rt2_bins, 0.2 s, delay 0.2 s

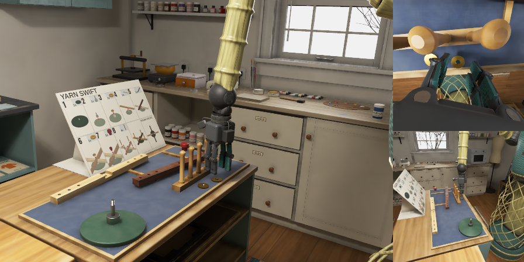R 607 -286 64, 0 0 -100, -61 -80 0, 47. Base. Camera 376 867 525, 25 -93 -28, -96 -27 4

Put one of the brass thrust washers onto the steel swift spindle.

0 130 131 127 128 128 128 149 128 128 128
